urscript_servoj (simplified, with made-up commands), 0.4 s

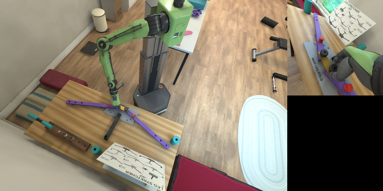R joints -49 60 86 -6 72, 226 -517 66, -1 0 -100, 97 -26 -1, 24, tips 17 26 124, 24 65 125, 7 65 125, -11 43 56. Torso joints 842. Base. Camera 731 -581 1139, -41 25 -88, 43 90 5
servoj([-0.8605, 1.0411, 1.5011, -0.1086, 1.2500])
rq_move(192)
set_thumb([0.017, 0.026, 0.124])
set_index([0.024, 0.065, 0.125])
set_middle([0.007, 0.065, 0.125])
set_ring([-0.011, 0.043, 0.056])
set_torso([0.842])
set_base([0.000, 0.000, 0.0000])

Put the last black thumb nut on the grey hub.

servoj([-0.8491, 1.0242, 1.5689, -0.3095, 1.3984])
rq_move(231)
set_thumb([0.020, 0.059, 0.111])
set_index([0.021, 0.049, 0.120])
set_middle([0.006, 0.049, 0.118])
